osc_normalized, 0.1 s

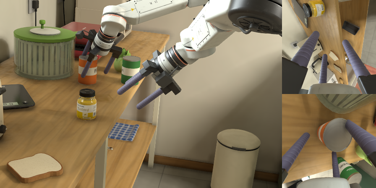R 637 -696 67, 26 -44 -86, 44 -74 51, 106. L 573 -198 140, 65 -29 -71, -64 30 -71, 74. Camera 809 1031 573, -20 -92 -33, -98 18 8

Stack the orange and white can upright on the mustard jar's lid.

[0.004, -0.004, 0.000, 0.002, 0.004, -0.001, -0.22, 0.000, 0.000, 0.000, 0.000, 0.000, 0.000, -0.28]
